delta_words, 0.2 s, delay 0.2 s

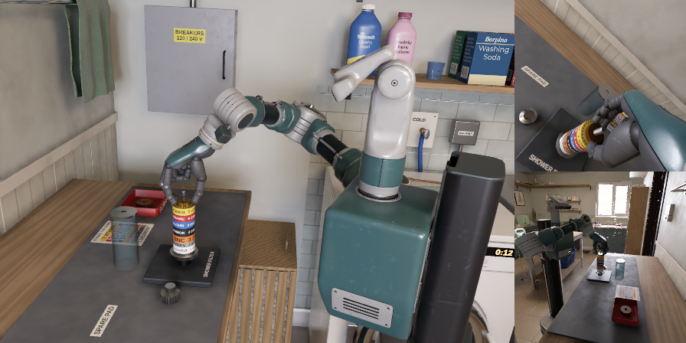R -141 395 890, 0 100 -1, -100 0 -3, 28, tips 15 23 124, 24 67 126, 6 66 126, -10 40 66, -21 40 59. Base. Camera 580, 2 34 94, 100 -5 0

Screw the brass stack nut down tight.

R down 1 cw 8 close 19t501518496i498488497m500491497r500500498l500500498 B500500500
